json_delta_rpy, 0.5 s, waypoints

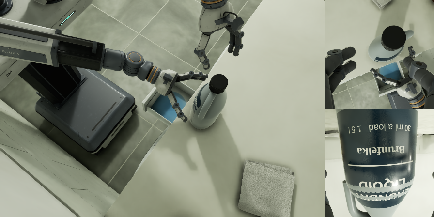R 709 151 1002, 96 17 -21, -18 98 -1, 126, tips 0 -87 138, 12 86 140, -12 86 139. L 724 203 1209, 44 -19 -88, -39 -92 1, 72, tips 0 45 146, 12 -44 147, -12 -44 146. Camera 806 -176 1777, -20 28 -94, 81 59 0

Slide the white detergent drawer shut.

{"right": {"position": {"x": -91.9, "y": -12.2, "z": -13.6}, "rotation": {"roll": -1.2, "pitch": 9.1, "yaw": -1.9}, "thumb": {"thumb_x": 0.0, "thumb_y": -0.6, "thumb_z": -0.4}, "index": {"index_x": 0.0, "index_y": 0.1, "index_z": -0.1}, "middle": {"middle_x": 0.0, "middle_y": 0.4, "middle_z": 0.3}}, "left": {"position": {"x": -65.4, "y": 77.1, "z": 5.9}, "rotation": {"roll": 1.3, "pitch": 2.5, "yaw": 15.7}, "thumb": {"thumb_x": 0.0, "thumb_y": 0.5, "thumb_z": 0.0}, "index": {"index_x": 0.0, "index_y": -0.4, "index_z": 0.0}, "middle": {"middle_x": 0.0, "middle_y": 0.4, "middle_z": 0.0}}}
